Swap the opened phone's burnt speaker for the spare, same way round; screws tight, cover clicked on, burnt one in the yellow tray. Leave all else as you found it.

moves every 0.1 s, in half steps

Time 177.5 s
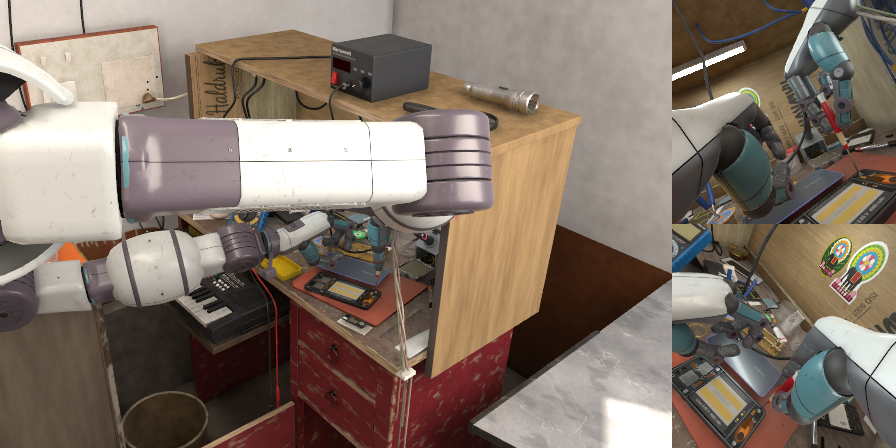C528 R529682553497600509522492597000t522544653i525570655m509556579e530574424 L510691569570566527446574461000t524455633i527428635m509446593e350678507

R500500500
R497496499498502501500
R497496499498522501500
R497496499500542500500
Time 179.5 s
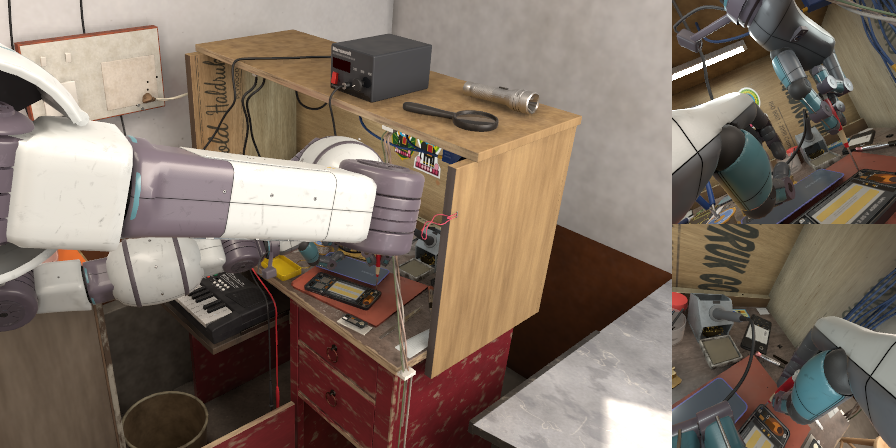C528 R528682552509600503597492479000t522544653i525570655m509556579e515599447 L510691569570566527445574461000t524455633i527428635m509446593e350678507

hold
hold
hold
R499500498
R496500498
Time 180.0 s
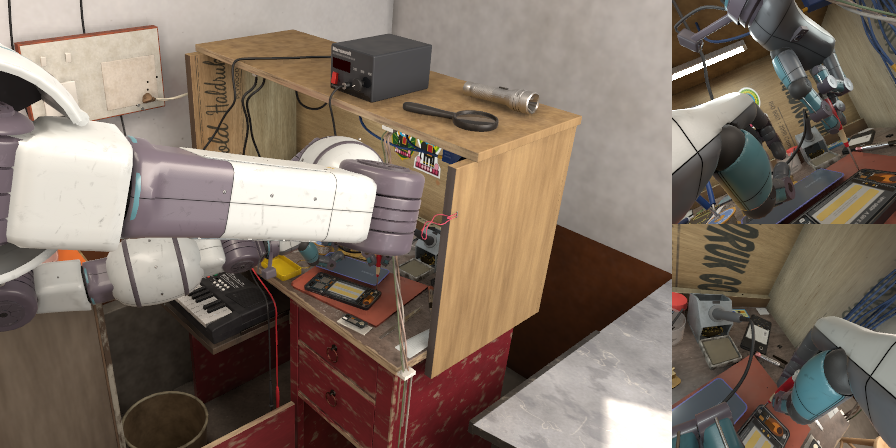C528 R528682552509600503597492479000t522544653i525570655m509556579e515599447 L510691569570566527445574461000t524455633i527428635m509446593e350678507

hold
R499502498
R500504500
R500504500
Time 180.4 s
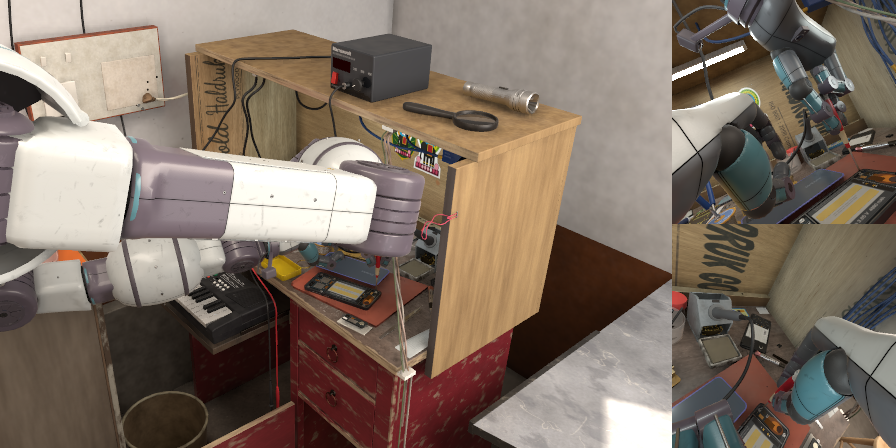C528 R528683551509600503597492479000t522544653i525570655m509556579e515600447 L510691569570566527445574461000t524455633i527428635m509446593e350678507

R500504500
R500504500
hold
hold
hold
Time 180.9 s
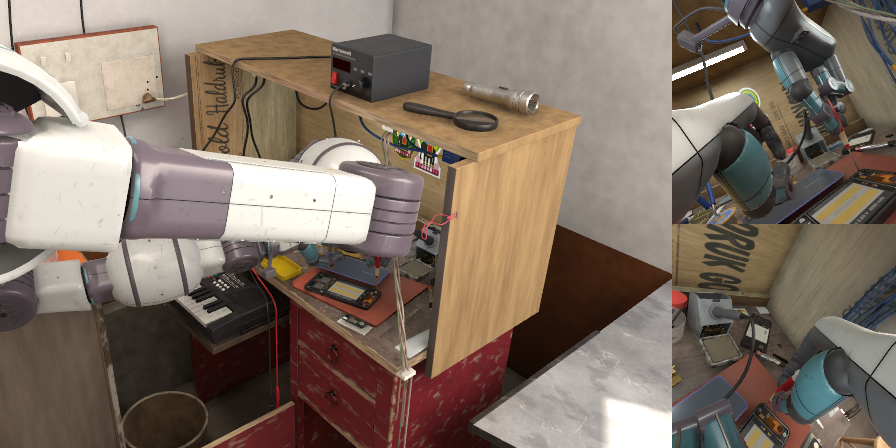C528 R527683551509600503597492479000t522544653i525570655m509556579e515600447 L509691569570566527445574461000t524455633i527428635m509446593e350678507

R502504499500476500500e519486478
R502504499500450500500
R503502498501424502500e547468429
R504504499499410503500
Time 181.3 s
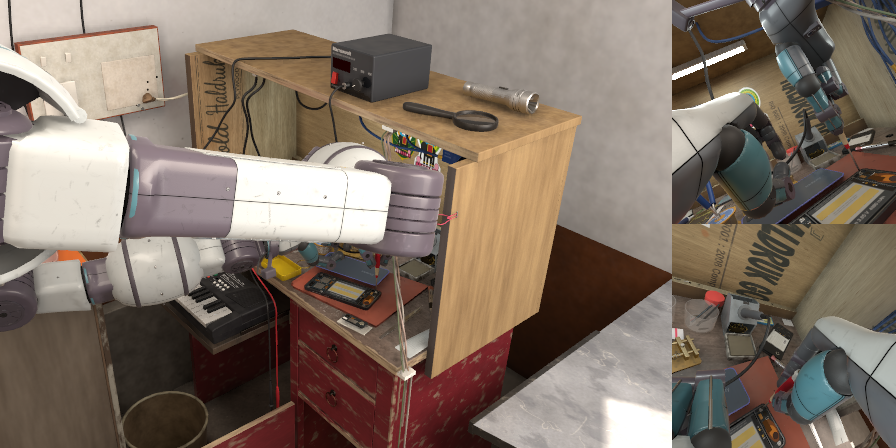C528 R528683552508600505599492509000t522544653i525570655m509556579e520596439 L509691569570566527445574461000t524455633i527428635m509446593e350678507

R506504498501402502500e548462412
R503504501502402503500 L500504500
R503504501502402503500e537458428
R504506502501404504500t501513496
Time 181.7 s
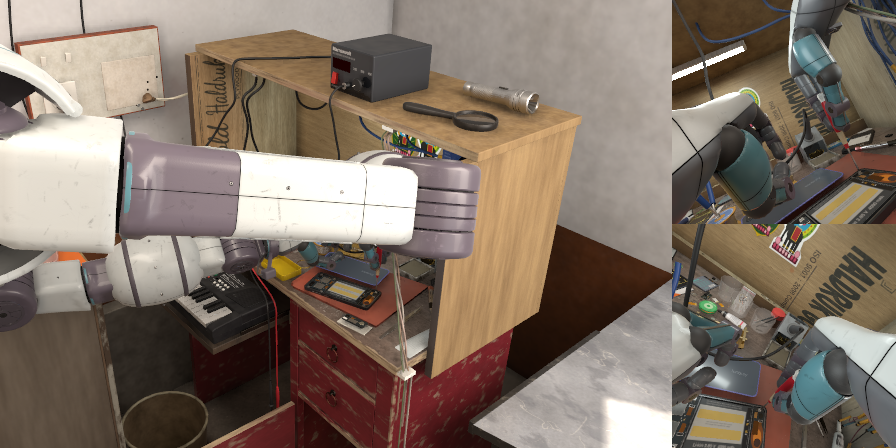C528 R528683552503600508572492569000t522544653i525570655m509556579e528588424 L509692569570566527445574461000t524455633i527428635m509446593e350678507

R504504502501416504500
R502504503502432503500e508446497
R501506502502442503500
R503504501502462503500
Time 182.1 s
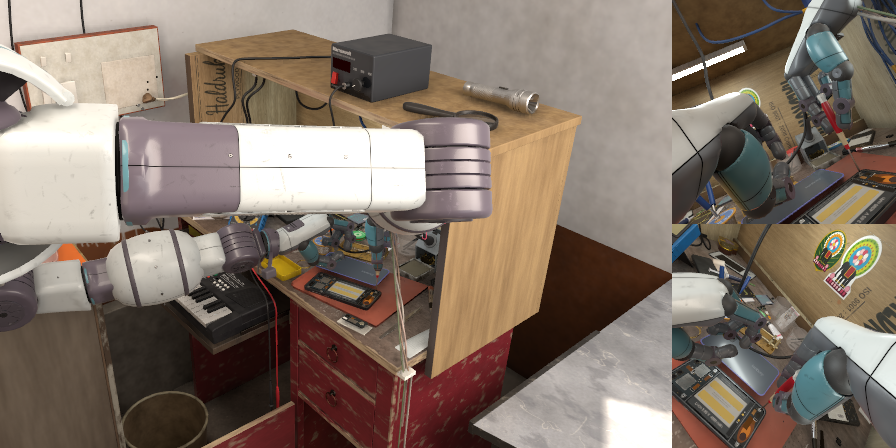C528 R529683553499600508525492597000t522544653i525570655m509556579e530576423 L510691569570566527446574461000t524455633i527428635m509446593e350678507

R503504501
R502504499499496503500
hold
hold
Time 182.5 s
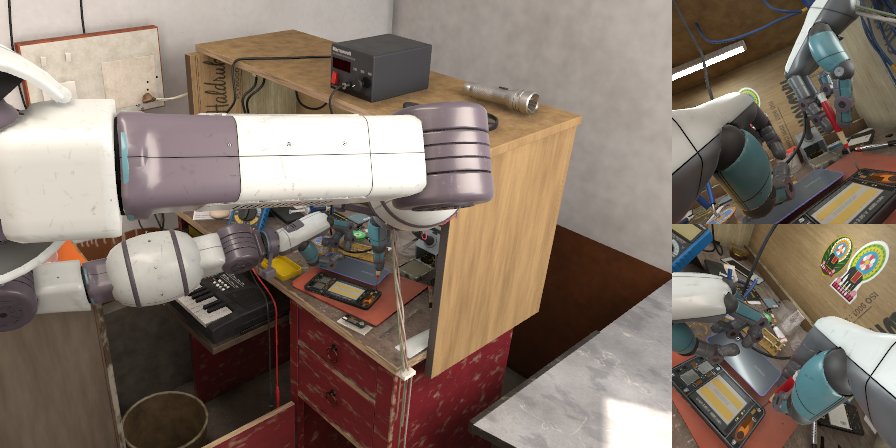C528 R529683553497600508521492597000t522544653i525570655m509556579e530573425 L510692569570566527445574461000t524455633i527428635m509446593e350678507

hold
hold
hold
hold
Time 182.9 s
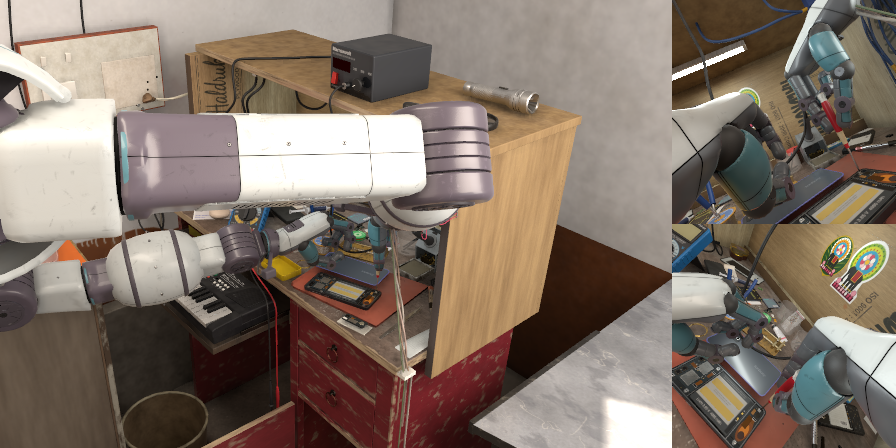C528 R529682553497600508521493597000t522544653i525570655m509556579e530573425 L509691569570566527446574461000t524455633i527428635m509446593e350678507

hold
hold
hold
hold
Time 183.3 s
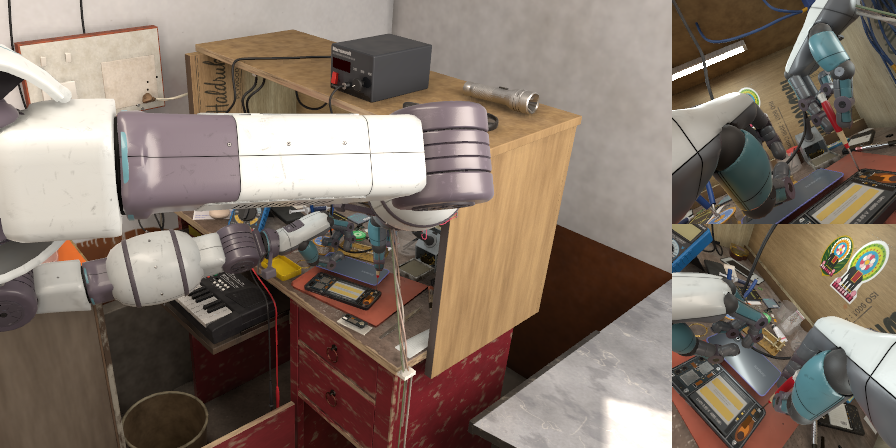C528 R529682553497600508521493597000t522544653i525570655m509556579e530573425 L509691569570566527446574461000t524455633i527428635m509446593e350678507

hold
hold
hold
R500498500
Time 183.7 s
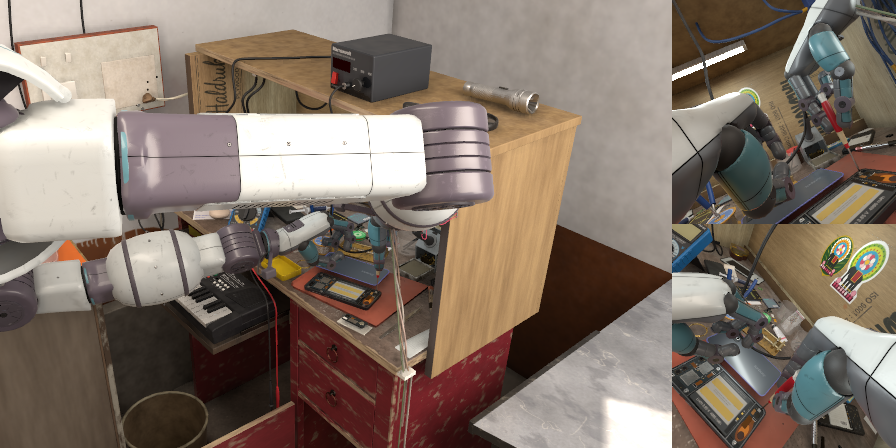C528 R529682553497600508521493597000t522544653i525570655m509556579e530573425 L509691569570566527446574461000t524455633i527428635m509446593e350678507

R498494497503500501500t502511497i502487496
R496486486516502499500t502510497i502488496e514546436
R496480472531506499500i502489496e516598382
R502482456536508500500t501509497e510624358 L503500493499502503500
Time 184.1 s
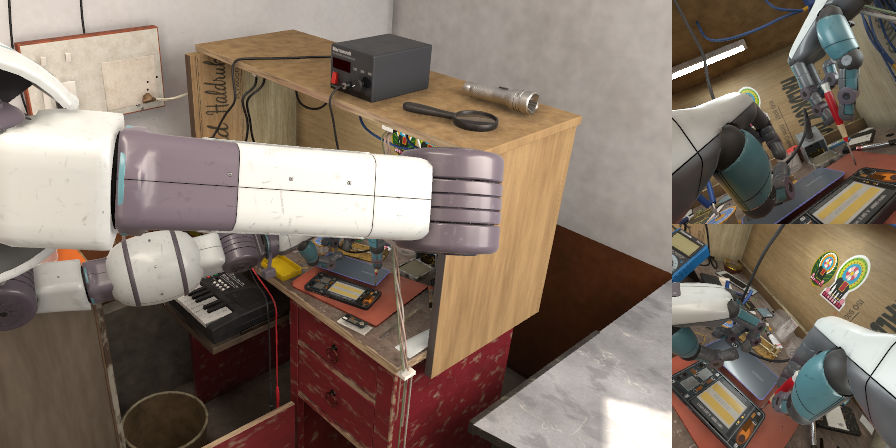C528 R528679550498598521524480595000t522543653i525570655m509556579e532581413 L509692569570566527445574461000t524455633i527428635m509446593e350678507

R505488445537508502500i501490497e495620360 L508500483496504512500
R503500438534506502500i501491497 L509502480491508520500
R501506440532506501500 L507504478491508523500
R502512441528506499500 L506508480491508523500
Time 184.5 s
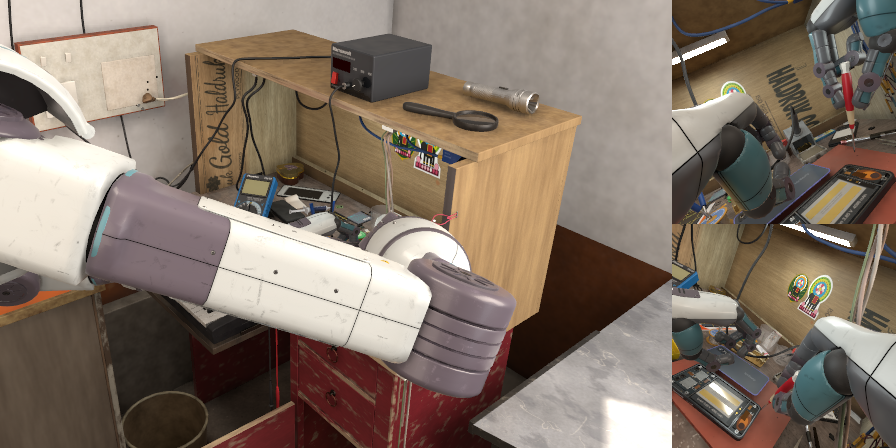C528 R529679539499591541528460587000t521543653i525570655m509556579e529603387 L511693565562576520435564460000t524455633i527428635m509446593e348673520

R501514442526506500500 L508506476493508522500
R502512441524504501500 L509502480491508520500
R502514444524504501500 L507506481491508520500
R502514448524504501500 L506506484491508520500
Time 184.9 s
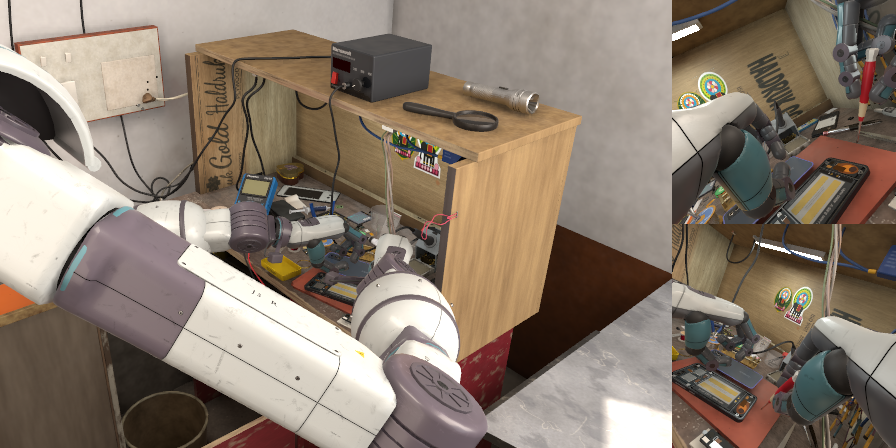C528 R529681528501583555530447579000t521543653i525570655m509556579e520621368 L512694560552584513425553461000t524455633i527428635m509446593e349666532

R501516450523504499500 L508506483493508519500
R501514450523506499500 L508506483493508519500
R501516450522506500500 L507506481492508517500
R500518448523506502500 L507506481490506518500
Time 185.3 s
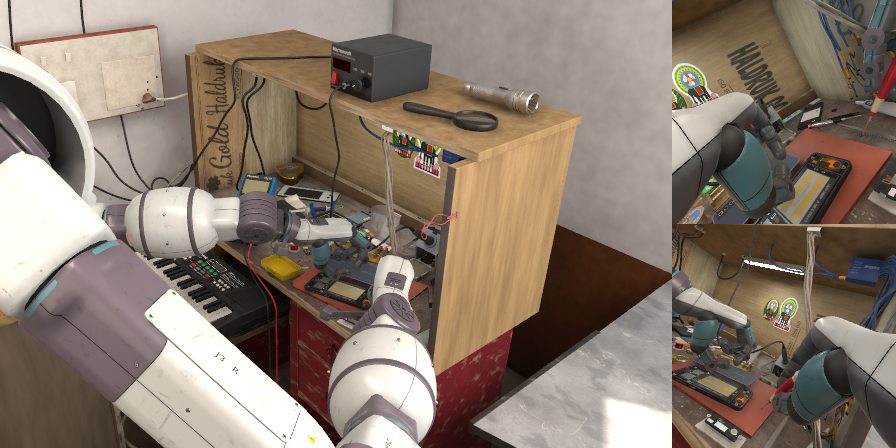C528 R530683518503574567533436570000t521543653i525570655m509556579e505638355 L513696556542591506417541463000t524455633i527428635m509446593e353660541

R502518448524504501500 L509508480491506520500
R501522447523504499500 L510510479491508520500e532470534
R503522443526506500500 L509512477493508522500e535468535
R500526433532508501500e367584472 L511514474490510525500e544468531
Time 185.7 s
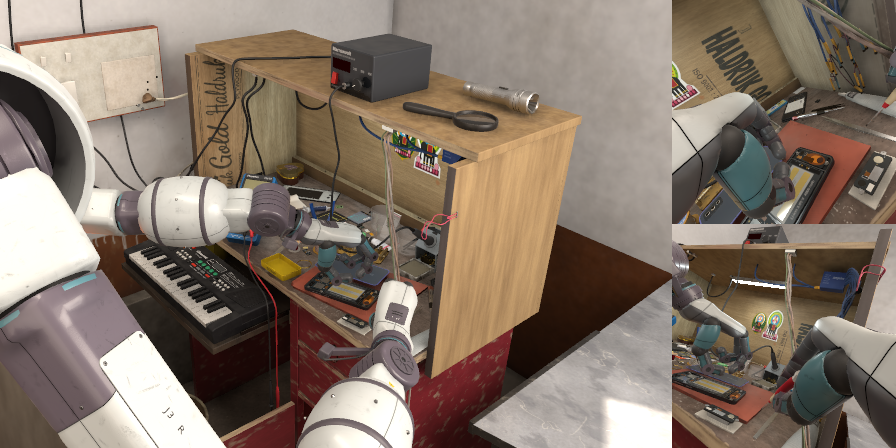C528 R530686509504564577534427559000t521543653i525570655m509556579e485653346 L514698552530595501411528464000t524455633i527428635m509446593e359655547

R499532425536508500500e364578478 L513518465488512529500
R502524444526508500500e404552491 L518518462486514533500
R501512476512504500500e453524502 L518522462485514536500
Re487508506 L514514477490508525500
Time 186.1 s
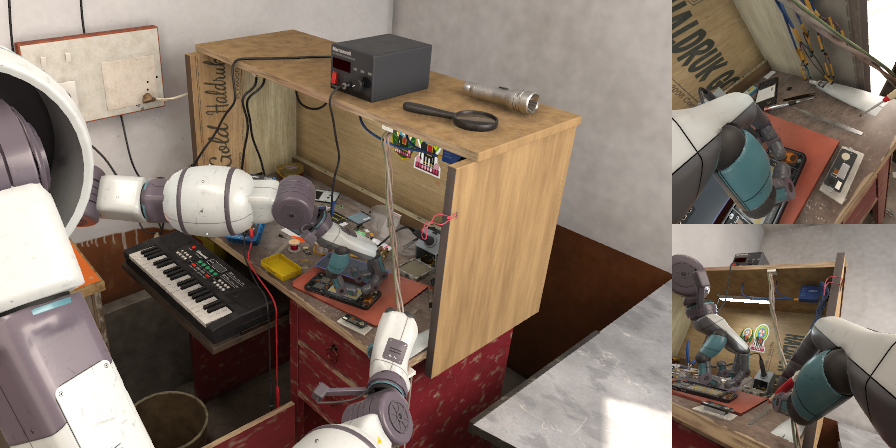C528 R530689498508550586536418545000t521543653i525570655m509556579e466663343 L517702543505599489404502472000t524455633i527428635m509446593e372648551

hold
hold
hold
R500498500
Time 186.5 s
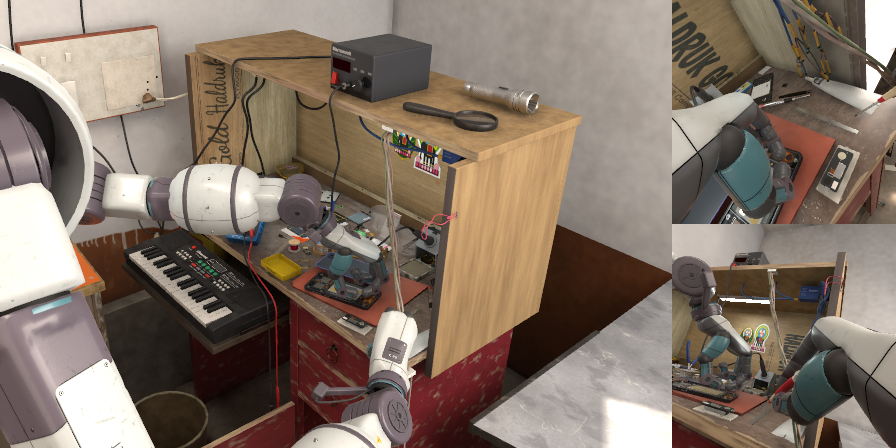C528 R530689498508550586536418545000t521543653i525570655m509556579e466663343 L516703543503599489404500472000t524455633i527428635m509446593e375647551

L502502499
Rt502509498 L503502498
R502500499 L503502498
hold
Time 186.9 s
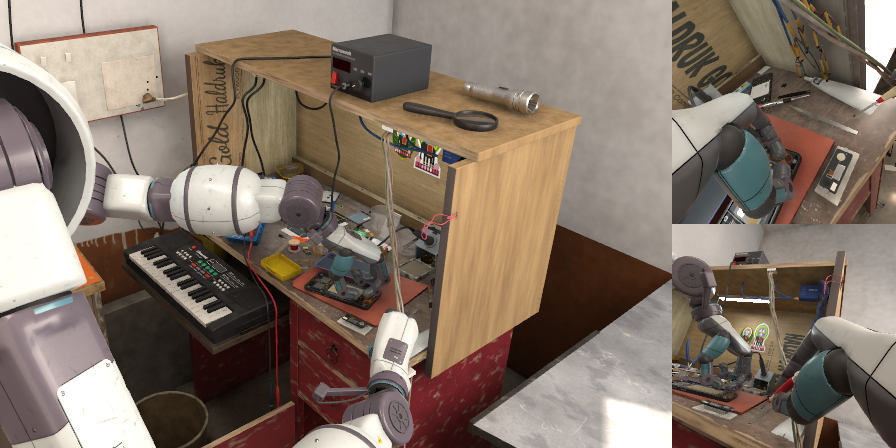C528 R530690498508550586536418545000t522543653i525570655m509556579e466663343 L517703543503599488404500472000t524455633i527428635m509446593e375648551

hold
hold
R500502500 L503502493
L507506488500502500500
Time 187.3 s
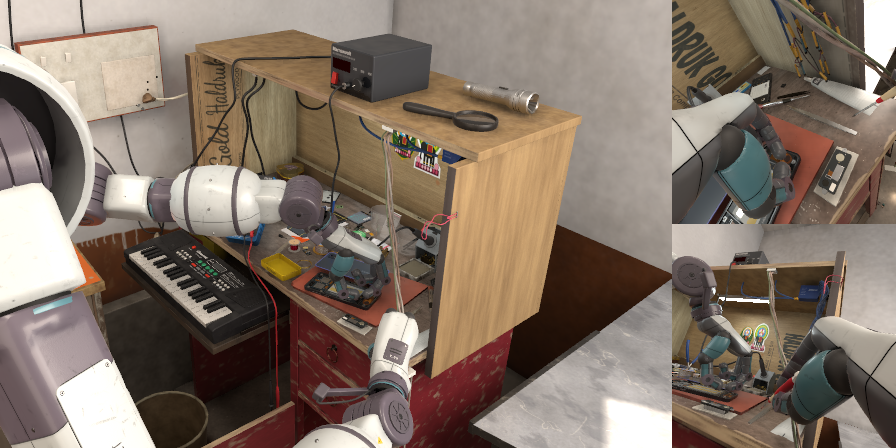C528 R530690498508550586536418545000t522543653i525570655m509556579e466663343 L517703542503599488404500473000t524455633i527428635m509446593e376648551

L511508483
L510506486
L506504491
hold
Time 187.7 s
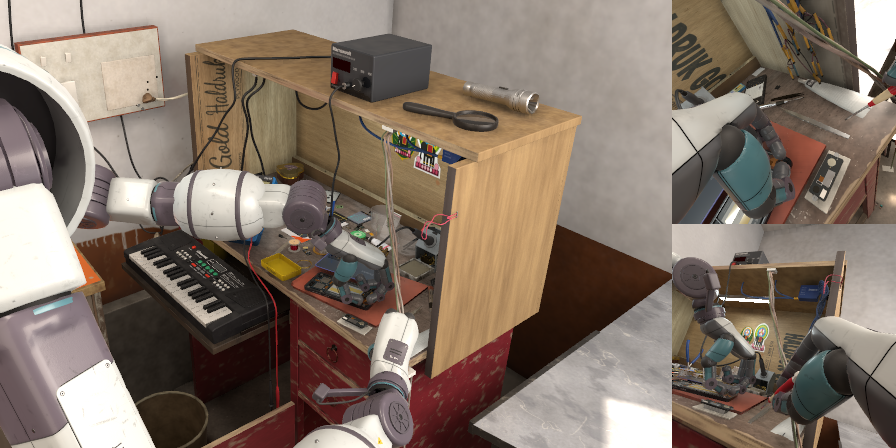C528 R530690498508550586536418545000t522543653i525570655m509556579e466663343 L519705539503599489404500473000t524455633i527428635m509446593e378648549

hold
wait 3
L498498501
hold
hold
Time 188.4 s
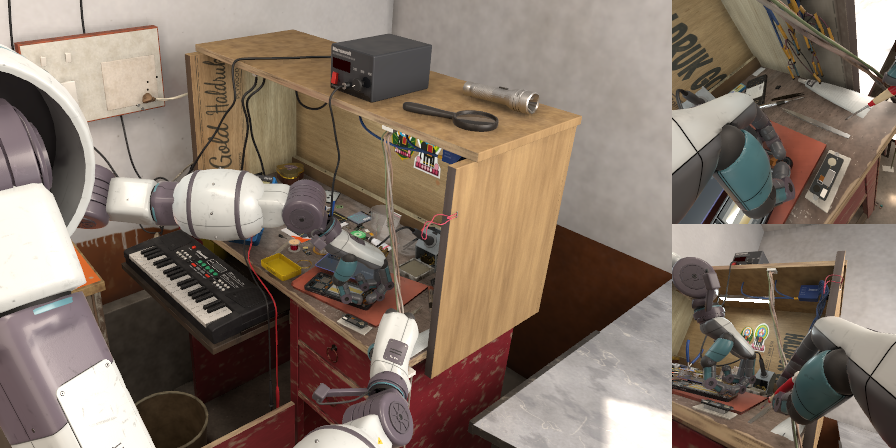C528 R530690498508550586536418545000t522543653i525570655m509556579e466663343 L519704540503599489404500473000t524455633i527428635m509446593e377648549

hold
hold
L499502498
L499504498
L500506500
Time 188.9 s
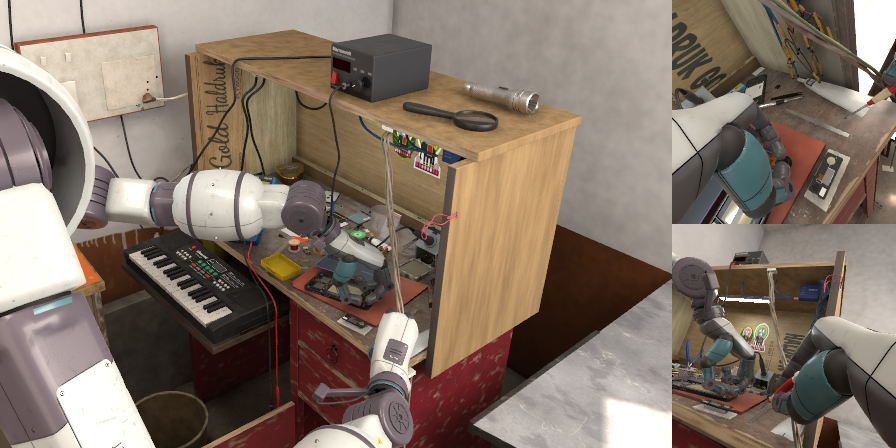C528 R530690498508550586536418545000t522543653i525570655m509556579e466663343 L518705539503599488404500473000t524455633i527428635m509446593e377649549

L500506500
L500506500
L500506500
L500504500
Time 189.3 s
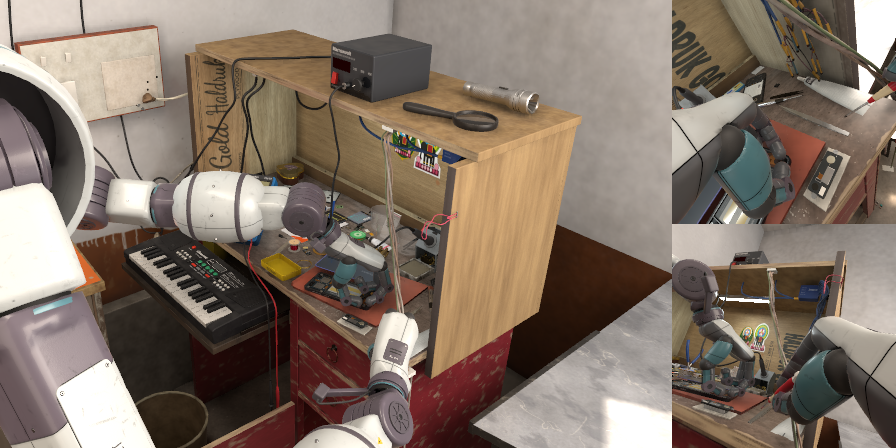C528 R530690498508550586536418545000t522543653i525570655m509556579e466663343 L519706540503599488404500473000t524455633i527428635m509446593e377649549

L500500500
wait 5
Lt500499500
Lt500496500i501504500
Lt500495500i501505500
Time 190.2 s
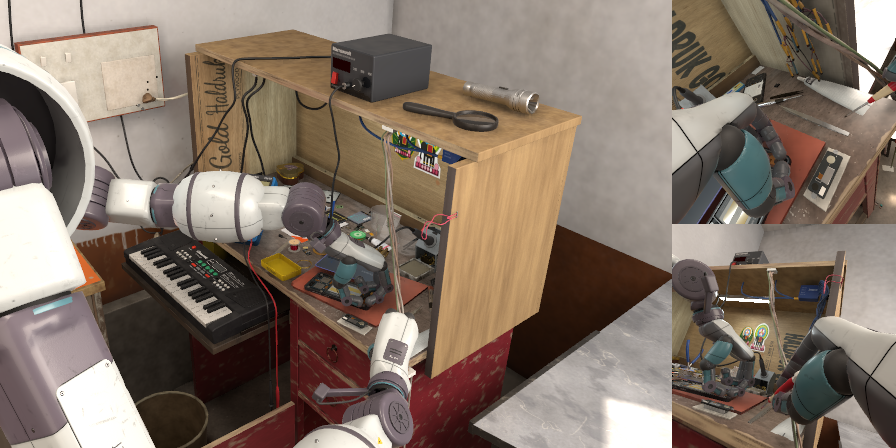C528 R530690498508550586536418545000t522543653i525570655m509556579e466663343 L518706540503599488404500473000t524454633i527429636m509446593e377649549

Lt500495500i501505500
Lt500500499i500501500
Lt500498498i500503498m500500497
Lm500501496
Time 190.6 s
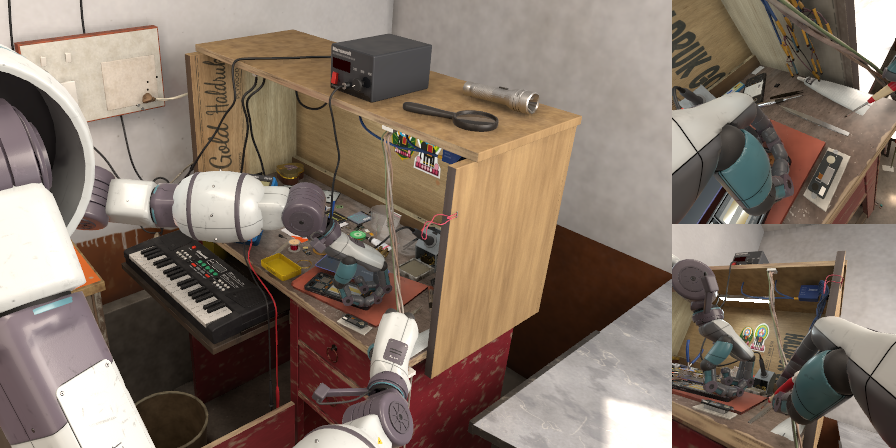C528 R530690498508550586536418545000t522543653i525570655m509556579e466663343 L518706540503599488404500473000t524451632i528433635m509446591e377649549

Lm500501496
Ri501492497 Lm500500496
Lt500498500i500502500m500500496
Lm500499497
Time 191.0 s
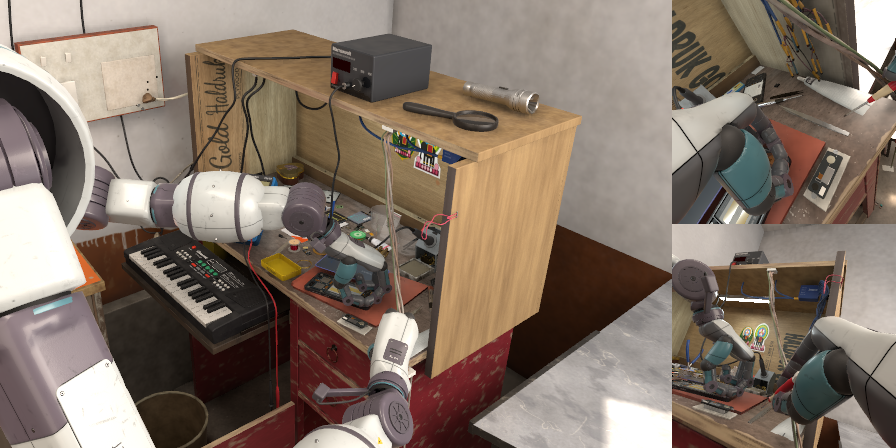C528 R530690498508550586536418545000t522543653i524570655m509556579e466663343 L519706540503599488404500473000t524450633i528434635m509446586e377649549

hold
L500498500
L500496500
L500494500
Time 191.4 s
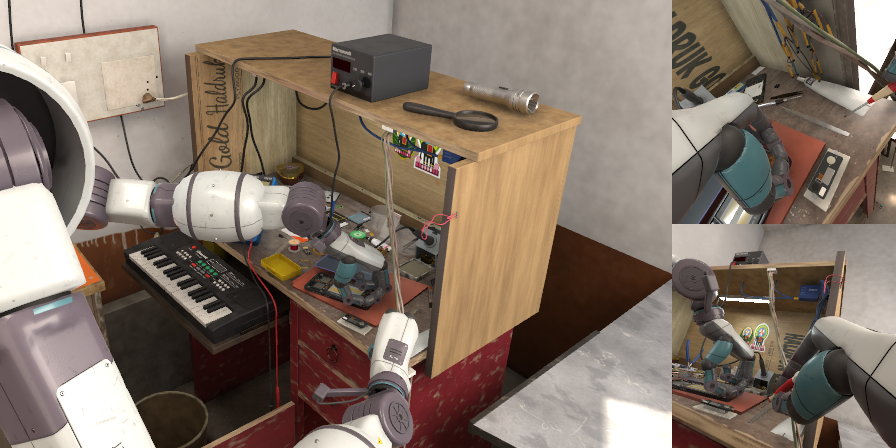C528 R530690498508550586536418545000t522543653i524570655m509556579e466663343 L519705540503599488404500473000t524450633i528434636m509445585e377649549

L500494500
hold
L500498500
hold
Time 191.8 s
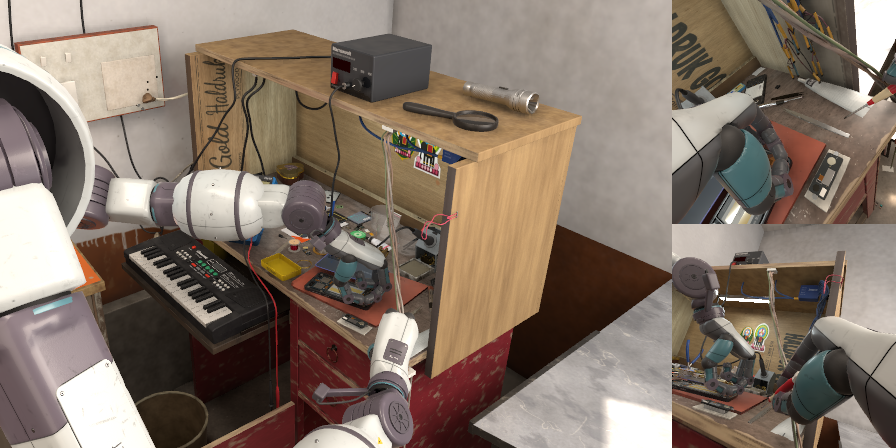C528 R530690498508550586536418545000t522543653i524570655m509556579e466663343 L519705540503599488404500473000t524450633i528434636m509445585e377649549

hold
L500498500
L498494501
L493494507
L485496514
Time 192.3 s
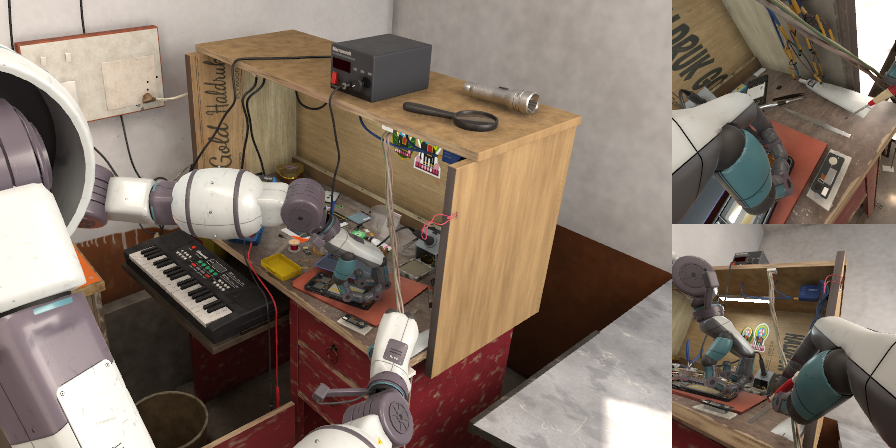C528 R530690498508550586536418545000t522543653i524570655m509556579e466663343 L518704540503599489404500473000t524450633i528434636m509445585e377648550

L480498518
L480498518
L488498510m500500499
hold
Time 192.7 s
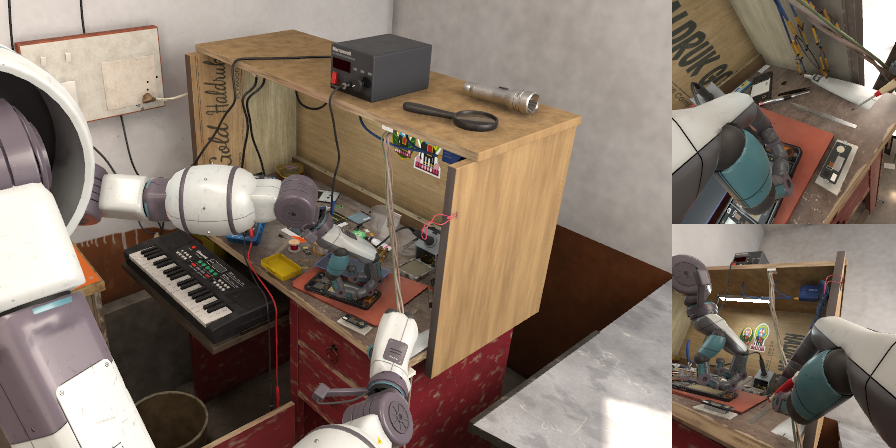C528 R530690498508550586536418545000t522543653i524570655m509556579e466663343 L514703543503599488404500473000t524450633i528434636m509445585e373648551

hold
Lt501497499
L497500502498498501500i501502499m500500499
L480502513500488500500
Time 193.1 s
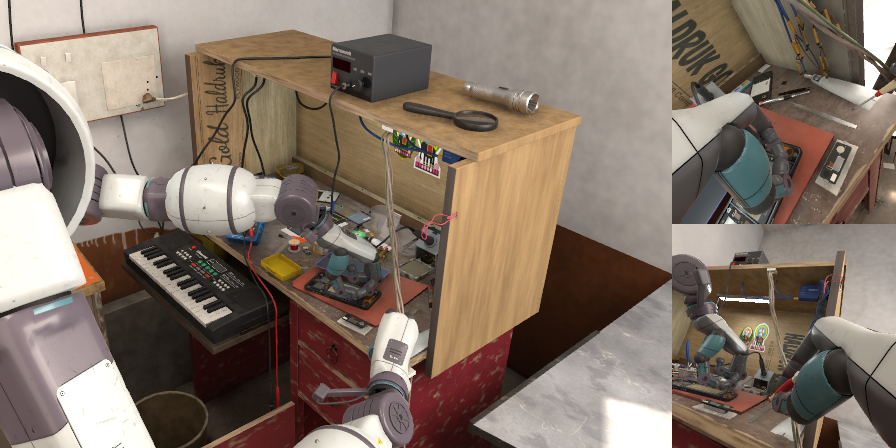C528 R530690498508550586536418545000t522543653i524570655m509556579e466663343 L514703543503599488404500473000t524450633i528434636m509445584e373648551

L460502523500476500500
L450502530500468500500i500503498
L450498530500468500500
L451500532500468500500
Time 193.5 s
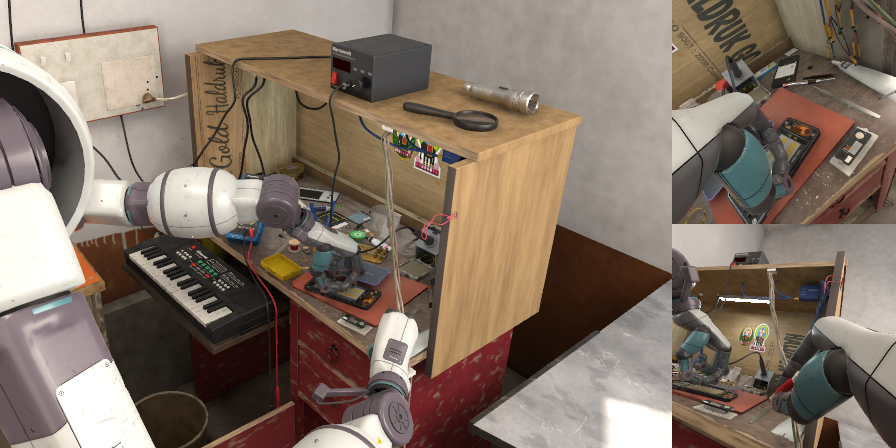C528 R530690498508550586536418545000t522543653i524570655m509556579e466663343 L504703550506599489412500452000t524450633i528434635m509445583e364651550

L451502532500468500500
L452502529500468500500e460510493
L450502530501468502500e462510493
L451500532501468502500e466510491
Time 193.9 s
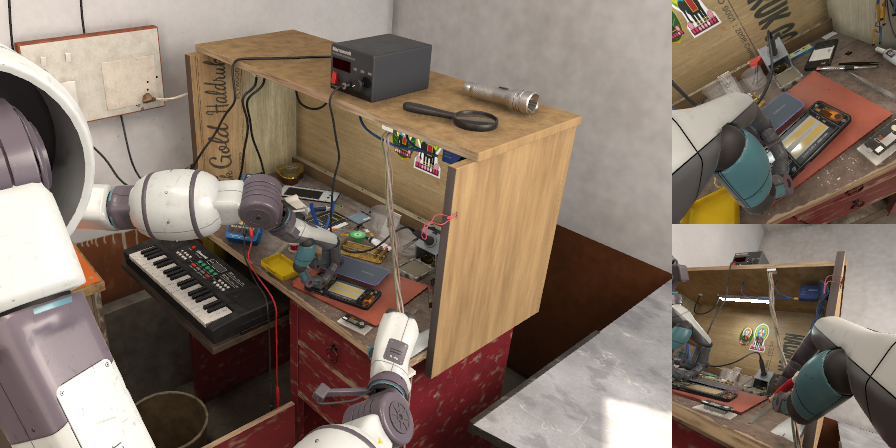C528 R530690498508550586536418545000t522543653i524570655m509556579e466663343 L495703556508599490425500434000t524450633i528434635m509445583e355654549

L451504527501468502500e466512488
L452502529501468502500
L454504528501470502500
L468506521501478502500
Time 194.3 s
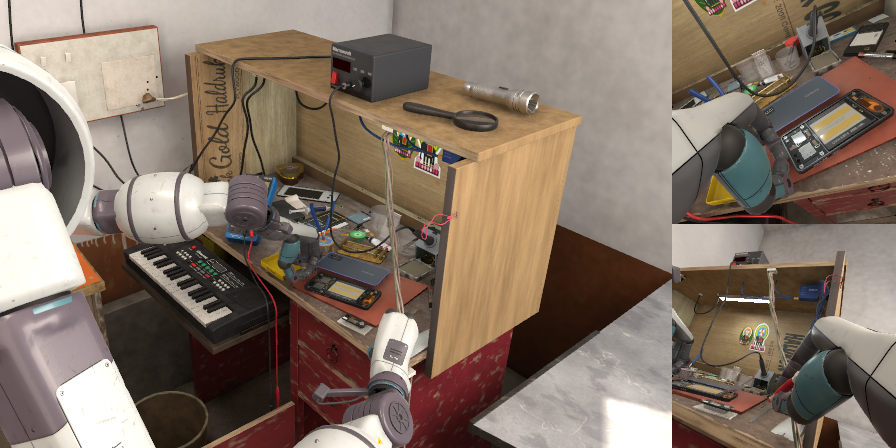C528 R530690498507550586536418545000t522543653i524570655m509556579e466663343 L485704562510599492441500419000t524450633i528434635m509445583e349656546

L483508511
L497510502500496500500
L500512500
L502508499501500502500
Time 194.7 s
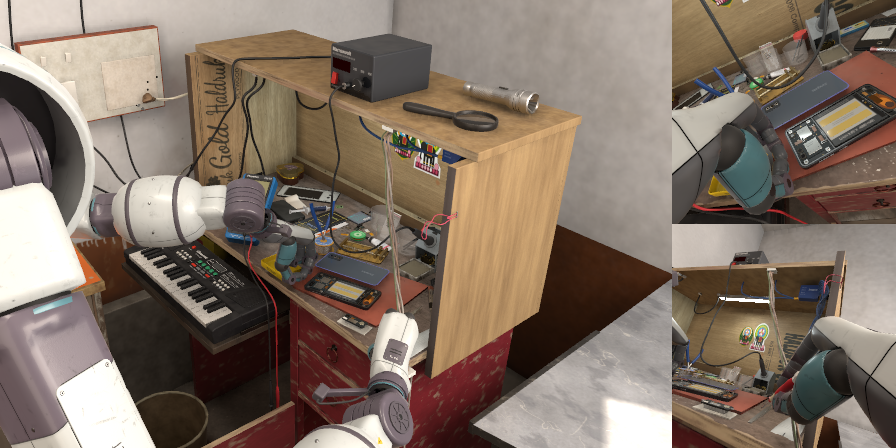C528 R530690498508550586536418545000t522543653i524570655m509556579e466663343 L484706563510599492444499417000t524450633i528434635m509445583e347657545

L500504500
L500500500
hold
hold
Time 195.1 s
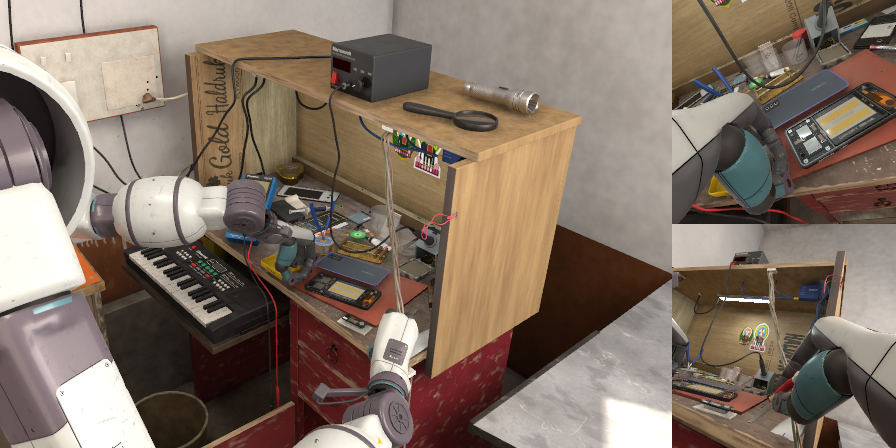C528 R530690498508550586536418545000t522543653i524570655m509556579e466663343 L484706563509599493444500417000t524450633i528434635m509445583e348657545

L500502500
hold
L500504500
hold
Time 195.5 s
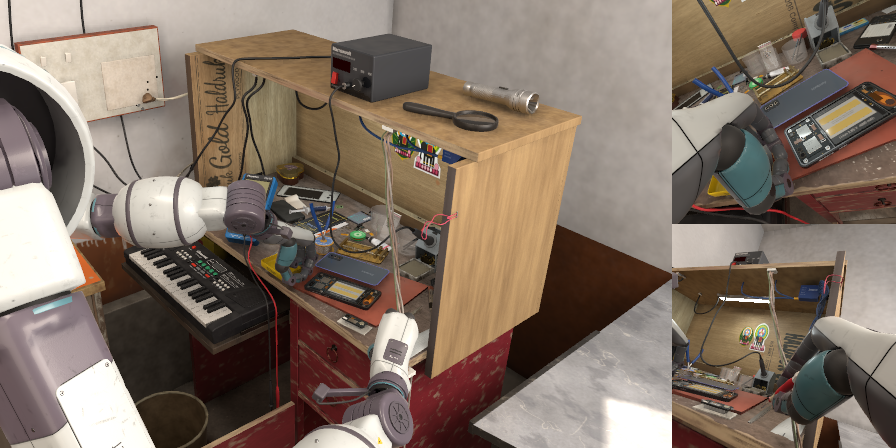C528 R530690498508550586536418545000t522543653i524570655m509556579e466663343 L484707563509599493444500417000t524450633i528434635m509445583e348657545

L500504500
L500504500499500498500
hold
L498502501
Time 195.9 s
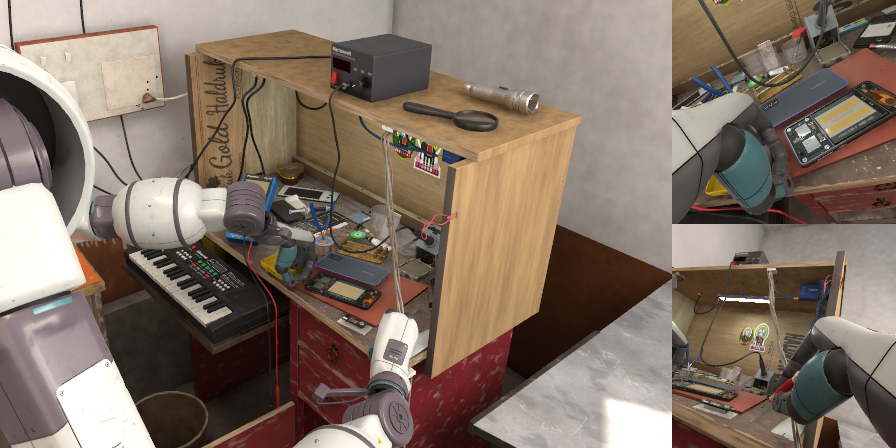C528 R530690498508550586536418545000t522543653i524570655m509556579e466663343 L484707563510599493444500417000t524450633i528434635m509445583e347657545

L500502500
L500504500
hold
L500500500t500498499i500502499
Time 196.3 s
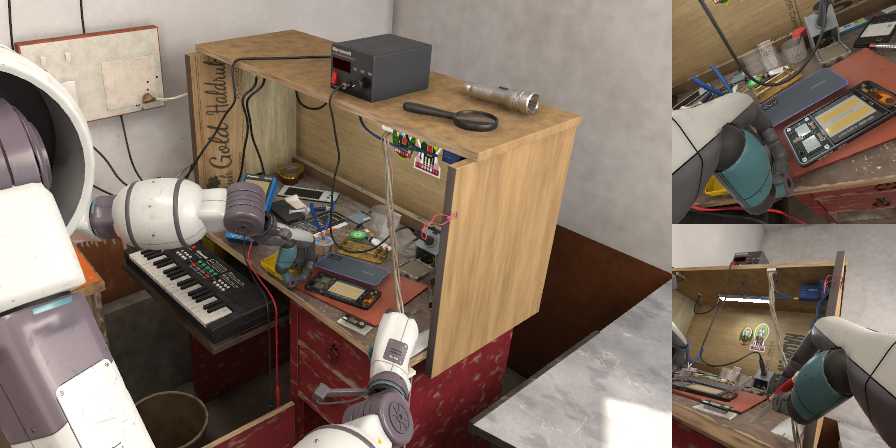C528 R530690498508550586536418545000t522543653i524570655m509556579e466663343 L484707563510599493444500417000t524450633i528434635m509445583e347657544

hold
Lm500500501
hold
hold
hold
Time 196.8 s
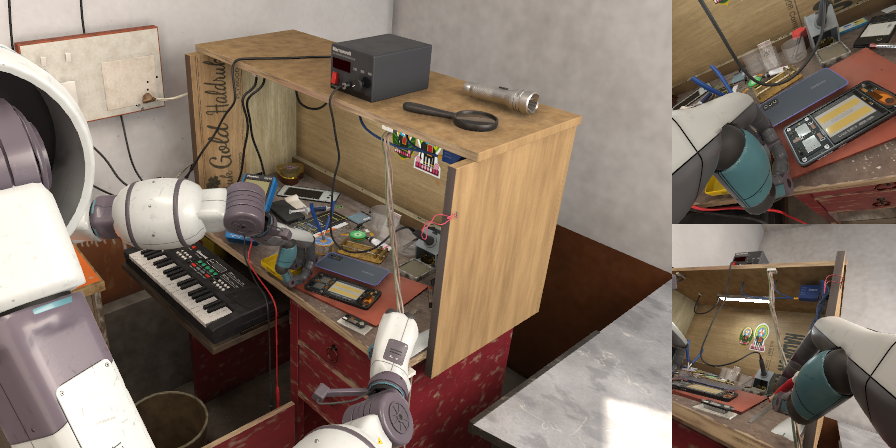C528 R530690498508550586536418545000t522543653i524570655m509556579e466663343 L484707563510599493444500417000t524450633i528434635m509445584e347657544

hold
Lt500499500i500501500
Rt501510497i501493498 Lt500501500i500499500
hold
